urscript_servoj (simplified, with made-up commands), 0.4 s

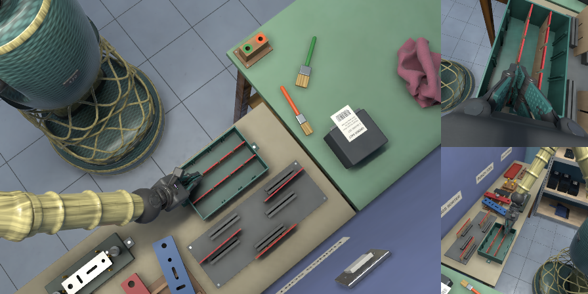R joints 140 14 23 121 36 -16 74, 643 15 55, 10 58 -81, 98 -18 0, 2. Torso joints 583. Camera 813 -39 1343, -13 14 -98, 75 67 -1
servoj([2.4520, 0.2435, 0.4026, 2.1072, 0.6203, -0.2739, 1.2987])
rq_move(250)
set_torso([0.583])

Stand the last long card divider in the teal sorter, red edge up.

servoj([2.4495, 0.2422, 0.4002, 2.1033, 0.6188, -0.2819, 1.2994])
rq_move(227)
